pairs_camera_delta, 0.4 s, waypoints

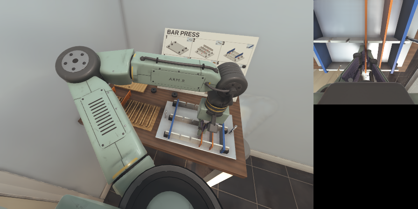R 181 99 513, 0 65 76, 96 22 -18, 3. Base. Head 14 50. Camera 1344, 0 -65 -76

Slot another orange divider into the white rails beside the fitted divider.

position x=+0 y=+1 z=+1 rotation rx=+0.1 ry=+0.0 rz=+0.0 grip=+10 | base forward=+0 left=+0 turn_left=+0.0
